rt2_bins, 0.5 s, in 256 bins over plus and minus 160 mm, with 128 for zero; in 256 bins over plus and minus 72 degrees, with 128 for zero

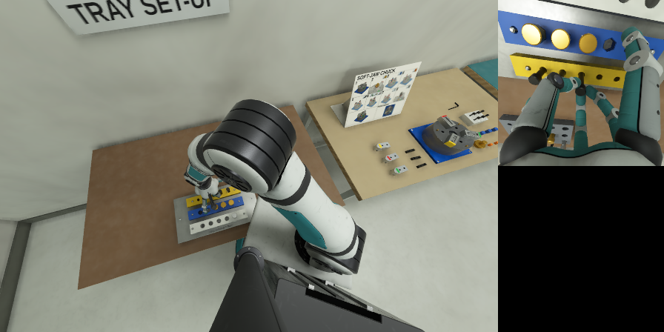R 147 445 80, 0 0 -100, 21 98 0, 12, tips 0 -14 145, 90 -29 145, 8 11 146, -9 12 146, -89 -29 145. Base. Head 18 66. Camera -3 208 875, 39 12 -91, 30 -95 0

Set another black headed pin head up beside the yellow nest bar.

0 128 128 119 128 128 128 255 128 125 130 128 128 128 130 130 130 127 131 130 128 128 128 128 128 128 128 128
